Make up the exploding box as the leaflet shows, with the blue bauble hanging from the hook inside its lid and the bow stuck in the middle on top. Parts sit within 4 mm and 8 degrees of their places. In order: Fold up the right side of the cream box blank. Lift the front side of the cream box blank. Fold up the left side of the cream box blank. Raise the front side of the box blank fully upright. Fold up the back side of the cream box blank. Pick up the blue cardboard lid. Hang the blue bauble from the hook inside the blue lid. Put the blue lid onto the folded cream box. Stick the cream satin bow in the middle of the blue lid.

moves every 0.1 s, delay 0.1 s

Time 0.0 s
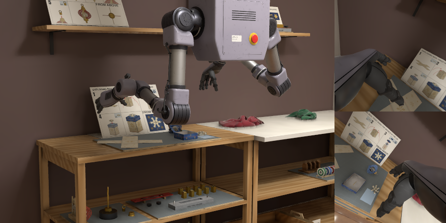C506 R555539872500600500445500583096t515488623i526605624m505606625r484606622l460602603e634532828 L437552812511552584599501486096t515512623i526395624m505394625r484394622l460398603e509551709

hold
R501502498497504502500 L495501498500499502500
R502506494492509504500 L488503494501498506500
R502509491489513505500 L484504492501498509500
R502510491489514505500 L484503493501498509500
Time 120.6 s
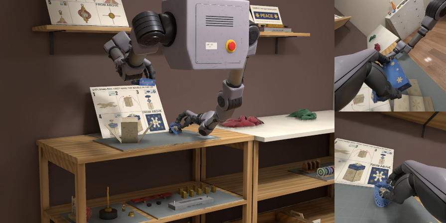C506 R517590896431562537483436575025t515527625i522567626m505567625r489540566l473538559e571545791 L472526841500600500414500449083t515499624i525400626m505403626r485403622l462406607e463511761

Rt500507499i499493499m500495500 Li501508502r499505501
Li501508502r499505501
Rt500505500i500496500m500495500 Li501508502r499505501
Ri500496500m500495500 Li501508502r499505501
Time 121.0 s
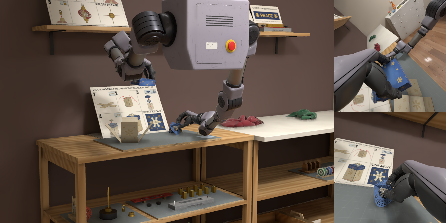C506 R517590896431562537483436575014t515533624i522560625m505563625r489540566l473538559e571545791 L472526841500600500414500449083t515499624i525400626m505403626r485403622l462406607e463510761

Rt500503500i500496500m500495500 Li501508502r499504501
Rt500504500i500496500m500495500 Li501508502r499504500
Rt500504500i500496500m500495500 Li501508502r499504500
Rt500504500i500496500m500495500 Li501508502r499504500
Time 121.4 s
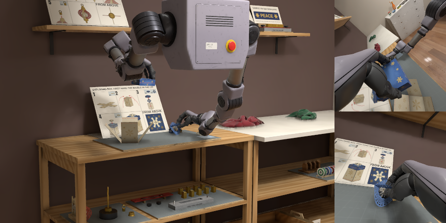C506 R517590896431562537483436575005t515536624i521556625m505557625r489540566l473538559e571546791 L472526841500600500414500449083t515499624i525400626m505403626r485403622l462406607e463510761

Rt500504500i500495500m500495500 Li501508502r499505501
Rt500504500m500496500 Li501508502r499505501
Rt500502499i500499499m500499499 Li501508502r499505501
Rt501509496i500497498m500497497r500500499l500500499 Li502508502r499505501
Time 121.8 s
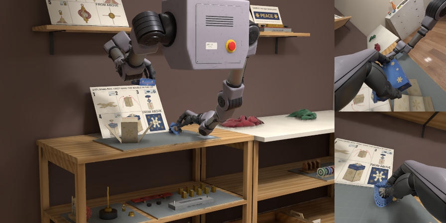C506 R517589896431562537483436575000t515539625i521553626m505553626r489540566l473538559e571546791 L472526841500600500414500449083t515499624i525400626m505403626r485403622l462406607e463510761

Rt501515494i500494497m500494496r500500497l500500497 Li502508502r499504501
Rt502516494i499492497m500493496 Li502508502r499504500
Rr500500497 Li502508502r499504500
Rr500500497l500500498 Li502508502r499504500
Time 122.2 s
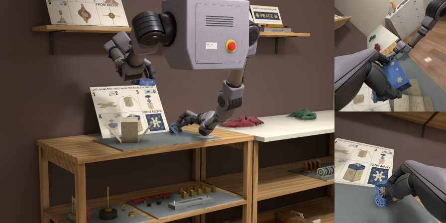C506 R517590896431562537483436575000t515541624i521553625m505552624r489540563l473538557e571546791 L472526841500600500414500449083t515499624i525400626m505403626r485403622l462406607e463510761

R500496500l500500498 Li502508502r499505501
R500485500501500499500r500500497l500500498 Li502508502r499505501
R500474500505498499500r500501497l500501498 Li502508502r499505501
R501465499510495498500 Li502508502r499504501
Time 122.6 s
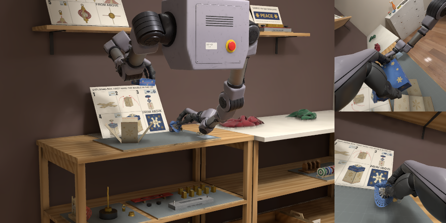C506 R517585896431562538482435574000t515541624i521553625m505552624r489540560l473538554e573546789 L472526841500600500414500449083t515499624i525400626m505403626r485403622l462406607e463510761

R500463499514494498500i499491496r500501498l500501498 Lt501474499i502508502r499504500
R500468500517493498500 Li502508502r499504500
R500476500517492498500r500501498l500501498 Li502507502r499504500
R500480500517492497500 Li502507502r499505501
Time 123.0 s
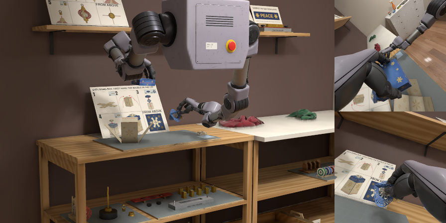C506 R517571896429555544473422556000t515541624i521553625m505552624r488541557l473539552e578547788 L472526841500600500414500449083t515499624i525400626m505403626r485403622l462406607e463510761

R501483499517492497500 Li502508502r499506501
R500486499517492497500 Li502508502r499505501
R500487500516492497500 Li502507502r499505501
R499488499516492497500 Li502507502r499505501
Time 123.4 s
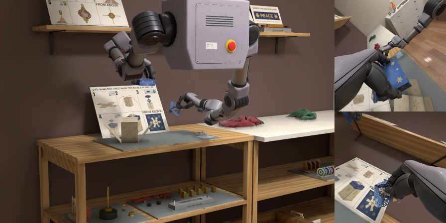C506 R517563896426547549464412530000t515541624i521553625m505552624r488542556l472539551e579545792 L472526841500600500414500449083t515499624i525400626m505403626r485403622l462406607e463511761

R499489498516492497500 Li502508502r499504501
R499490496517492498500 Li502508502r499504500
R498489495517492498500 Li502507502r499504500
R497491493516492497500 Li502507502r499504500
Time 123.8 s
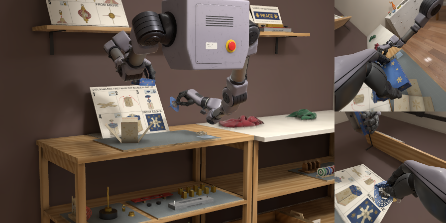C506 R516558895422537551458409503000t515541624i521553625m505552624r488542556l472539551e578541798 L472526841500600500414500449083t515499624i525400626m505403626r485403622l462406607e463511761

R496492492516492497500 Li502507502r499505501
R496493490516492497500 Li502508502r499505501
R495494489517492497500 Li502507502r499505501
R494495487517492497500 Li502507502r499505501
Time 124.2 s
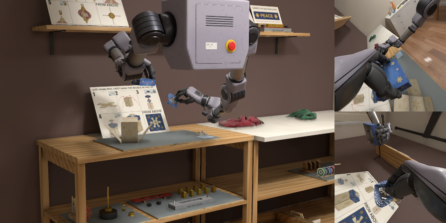C506 R515554891418528550455414476000t515541624i521553625m505552624r488542556l472539551e577538802 L472526841500600500414500449083t515499624i525399626m505403626r485403622l462406607e463511761

R493496485516492497500 Li502507502r499504501
R493497483516492497500 Li502507502r499504500
R492497482517491497500 Li502507502r499504500
R491498481517491497500 Li502507502r499504500
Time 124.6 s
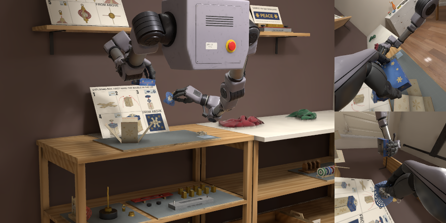C506 R511552884413520546456425450000t515541624i521553625m505552624r488542556l472540551e576536804 L472526841500600500414500449083t515499624i525399626m505403626r485402622l462406607e463510761

R490499479517492497500 Li502507502r499505501
R490501476516492497500 Li502508502r499505501
R489501474516492497500 Li502507502r499505501
R487501472517492497500 Li502507502r499505501
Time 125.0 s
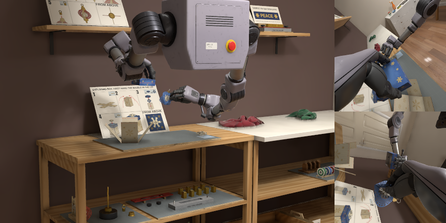C506 R507552874409513540460443428000t515541624i521553625m505552624r488542556l472539551e576537802 L472526841500600500414500449083t515499624i525399626m505403626r485403622l462406607e463510761

R485501470517492497500 Li502507502r499504501
R484501466517492497500 Li502507502r499504500
R483500463516492497500 Li502507502r499504500
R482500460516491497500m500494498r500501500l500501500 Li502507502r499504500
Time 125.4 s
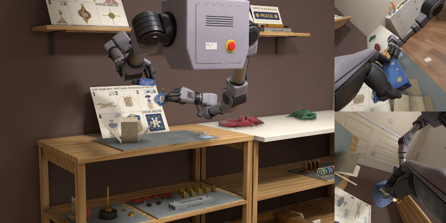C506 R500552860406508532467465412000t515541624i521553625m505552624r488542556l472539551e577542796 L472526841500600500414500449083t515499624i525399626m505403626r485402622l462406607e463510761

R480500457517491497500 Li502507502r499505501
R479500455516492497500 Li502507502m499509500r499505501
R478500453515492497500 Li502507502r499505501
R478500452514492498500 Li502507502r499505501
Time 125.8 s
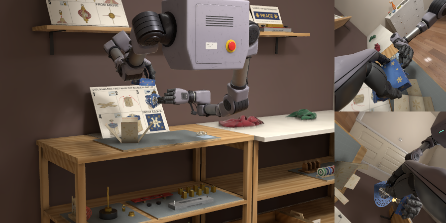C506 R492552841403506523477489403000t515541624i521553625m505552625r488543556l472540551e578548786 L472526841500600500414500449083t515499624i525399626m505403626r485403622l462406607e463510761

R480500459512494498500 Li502507502r499504501
R490500478506497499500 Lt500474499i502507502r499504500
Li502507502r499504500
R500500501500499500500 Li502507502r499504500
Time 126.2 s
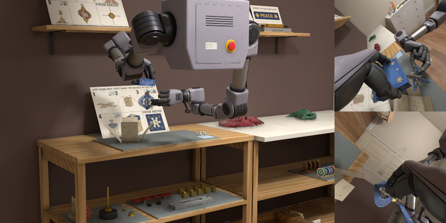C506 R485552827402506517483504402000t515541624i521553625m505552625r488543556l472540551e575553777 L472526841500600500414500449083t515499624i525399626m505403626r485402622l462406607e463510761

Li502507502r499505501
Li502507502r499506501
Lt502474500i502507502r499506501
R494499505500500502500 Li502507502m499509500r499505501
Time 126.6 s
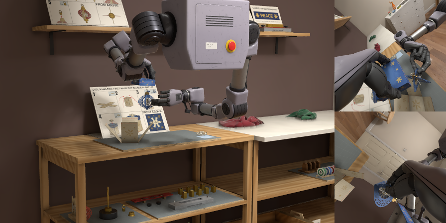C506 R485552827402506516484504401000t515541624i521553625m505552625r488543556l472540551e575553777 L472526841500600500414500449083t514499624i525399626m505403626r485402622l462406607e463510761

R479499519502500507500 Li502507502m499509500r499505501
R468495528503500511500 Lt501474499i502507502m499509500r499505501
R470486527503501510500 Li502507502m499509500r499504500
R481481518502501507500 Li502507502m499509500r499504500
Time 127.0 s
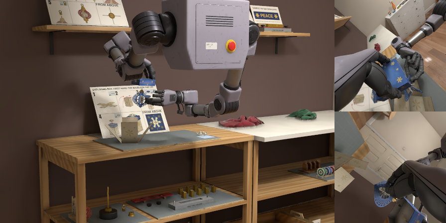C506 R476550835401494516484504401000t515541624i521553625m505552625r488543556l472540551e567549783 L472526841500600500414500449083t515499625i525399626m505403626r485402622l462406607e463511761

R493484508501501503500 Li502507502m499510500r499504500
R498488503 Li502507502m499510500r499505501
Li502507502m499510500r499506501
Li503507502m499510500r499506501
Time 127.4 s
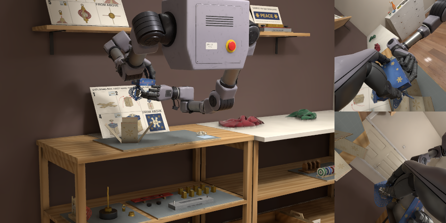C506 R472544839402490517483505402000t515541624i521553625m505552625r488543556l472540551e562546787 L472526841500600500414500449083t515499625i525399626m505403626r485402622l462406607e463511761

Li503507502m499510500r499505501
Li503507502m499510500r499505501
Li503507502m499510500r499505501
Li503507502m499510500r499504500
R501499500 Li503507502m499510500r499504500
R501497500 Li503507502m499510500r499504500
R502496501 Li503507502m499510500r499505501
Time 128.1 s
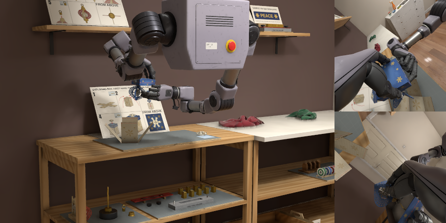C506 R473543839402489517482505402000t515541624i521553625m505552625r488543556l472541551e562546787 L472526841500600500414500449083t515499625i525399626m505403626r485402622l462406607e463510761

R502495501 Li503507502m499510500r499506501
R503496501 Li503507502m499510500r499506501
R504498502 Li503507502m499510500r499505501
R506499504 Li503507502m499510500r499505501
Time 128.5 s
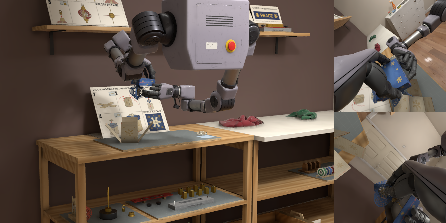C506 R474542839402490517482505402000t516541624i521553625m505552625r488543556l472541551e563546788 L472526841500600500414500449083t515499625i525399626m505403626r485402622l462406607e463510761

R507500505 Li503507502m499510500r499505501
R506502504t501514495m500493496 Li503507502m499510500r499505501
R505504503 Li503507502m499510500r499504501
R504506503 Li503507502m499510500r498504500
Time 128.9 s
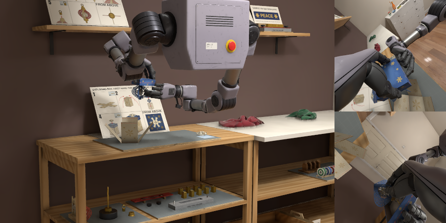C506 R476542841402490517482505402000t515541624i521552625m505552625r488543556l472541551e564546789 L472526841500600500414500449083t515499625i525399626m505403626r485402622l462406607e463510761

R502507502 Lt502475499i503507502m499510500r498504500
R501506501 Li503507502m499510500r498504500
Li503507502m499510500r499505501
Lt501475499i503507502m499510500r499505501
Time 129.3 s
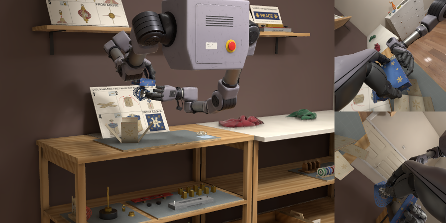C506 R477545842402489517482505402000t515541624i521552625m505552625r488543556l472541551e565545789 L472527841500600500414500449083t516499625i525399626m505403626r485402622l462406607e463511761

Li503507502m499510500r499505501
Li503507502m499510500r499505501
Rt501509497i500495498m500496498 Li503507502m499510500r499505501
Rt500501500i500499500m500499500 Li503507502m499510500r499504500
Rt500499500i500501500m500501500 Lt500475499i503507502m499510500r498504500
Li503507502m499510500r498504500
Rt500500499i500501500m500501500 Li503507502m499510500r499505501
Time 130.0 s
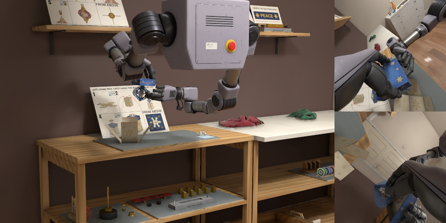C506 R477545842402490517482505402000t515539624i521554625m505553625r488543556l472541551e565545789 L472527841500600500414500449083t515499625i525399626m505403626r485402622l462406607e463511761

Rt500499500i500501500m500501500 Li503507502m499510500r499506501
Rt500496500i500504500m500504500 Li503507502m499510500r499505501
Rt500492500i501508500m500509500r500498504l500498503 Li503507502m499510500r499505501
Rt500489500i501511500m500512500r500497506l501498505 Li503507502m499510500r499505501
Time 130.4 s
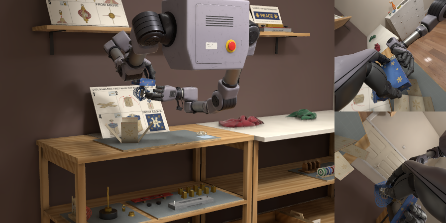C506 R477545842402490517482505402004t515536624i521556625m505556625r488543556l472540551e565545789 L472526841500600500414500449083t515499625i525399626m505403626r485402622l462406607e463510761

Ri501510500m500510500r500497507l501498506 Li503507502m499510500r499505501
Rr500499506l500499505 Li503507502m499510500r499504500
Rr500500504 Li503507502m499510500r498504500
R502500500l500500502 Li503507502m499510500r498504500
